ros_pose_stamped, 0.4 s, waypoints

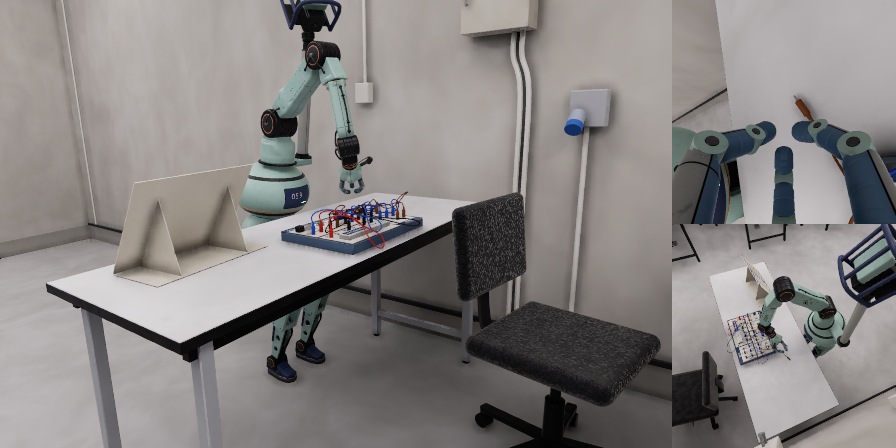R 293 78 858, -38 57 -73, 47 -56 -68, 18, tips 0 -17 146, 15 8 146, -15 8 147. Base. Camera 1470 -1468 1174, -62 75 -23, 78 63 -3
pose: {position: {x: 0.2928, y: 0.0784, z: 0.8576}, orientation: {x: -0.879, y: -0.305, z: 0.092, w: 0.354}}
gripper: {position: 0.0180}
thumb: {thumb_x: 0.0000, thumb_y: -0.0170, thumb_z: 0.1464}
index: {index_x: 0.0147, index_y: 0.0084, index_z: 0.1461}
middle: {middle_x: -0.0148, middle_y: 0.0084, middle_z: 0.1467}
base: {forward: 0.0000, left: 0.0000, turn_left: 0.000}

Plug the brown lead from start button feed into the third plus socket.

pose: {position: {x: 0.2892, y: 0.0850, z: 0.8159}, orientation: {x: -0.893, y: -0.195, z: 0.092, w: 0.395}}
gripper: {position: 0.0184}
thumb: {thumb_x: 0.0000, thumb_y: -0.0172, thumb_z: 0.1464}
index: {index_x: 0.0149, index_y: 0.0086, index_z: 0.1462}
middle: {middle_x: -0.0150, middle_y: 0.0086, middle_z: 0.1468}
